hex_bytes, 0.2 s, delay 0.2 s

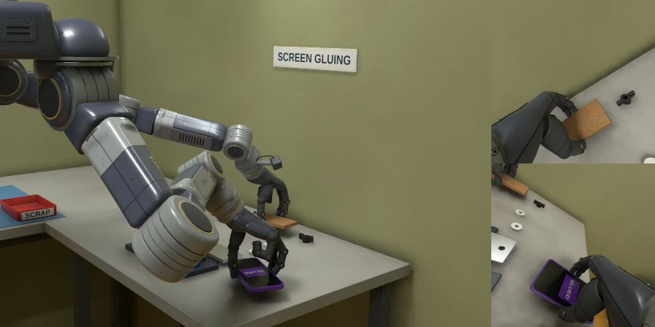R 25 455 1146, 1 100 0, 94 -1 35, 67, tips 14 5 125, 24 86 126, 6 87 125, -9 41 58, -21 41 52. L 76 458 1525, 1 100 1, -70 1 -72, 51, tips 14 -12 124, 24 -78 125, 6 -78 125, -10 -42 56, -22 -42 51. Base. Camera 500, 0 20 98, 100 -2 0

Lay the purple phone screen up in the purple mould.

89083876C8068037D47588008008008008008008008008007FF80E7F47FA8107F17AE8427B18008008009DA800800800800800800800800800800800800800800800800800800
